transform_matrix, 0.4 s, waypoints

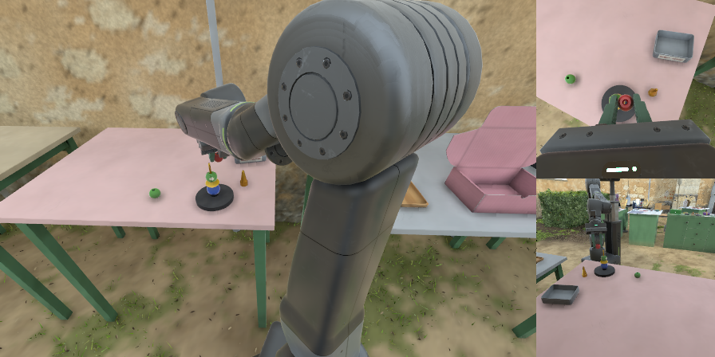R 391 398 162, 35 43 -83, 77 -64 0, 27. Base. Camera -90 35 510, 74 31 -59, 39 -92 0
matrix: 0.528 0.771 0.355 0.391 0.639 -0.636 0.433 0.398 0.560 -0.002 -0.829 0.162; gripper: 0.027
base: 0.000 0.000 0.000

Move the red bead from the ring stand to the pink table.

matrix: 0.611 0.675 0.413 0.423 0.563 -0.738 0.373 0.335 0.557 0.004 -0.831 0.068; gripper: 0.022
